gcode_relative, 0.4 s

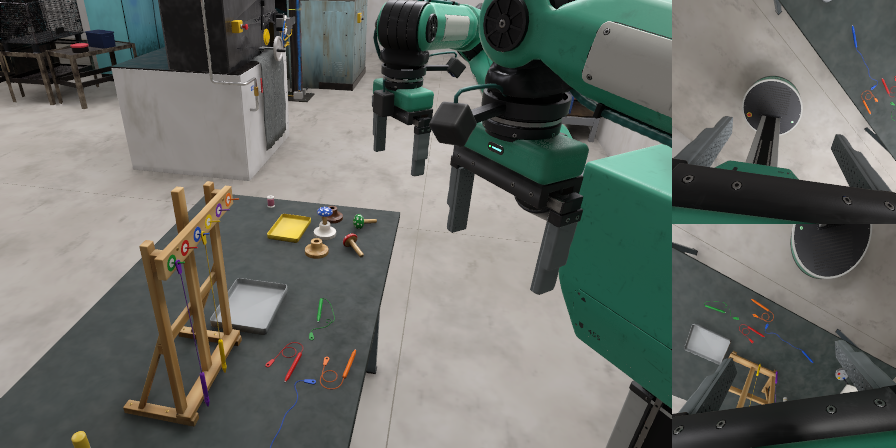R 298 -404 593, 0 0 -100, 0 100 0, 110. L 424 -35 653, 0 0 -100, 0 -100 0, 110. Camera 752 264 914, -39 -78 -50, -89 45 1

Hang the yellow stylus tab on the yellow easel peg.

T1 G91 G1 X2.5 Y-0.6 Z-2.0 A-0.8 B-0.6 C1.0 S91.6
T2 G91 G1 X0.1 Y0.3 Z0.2
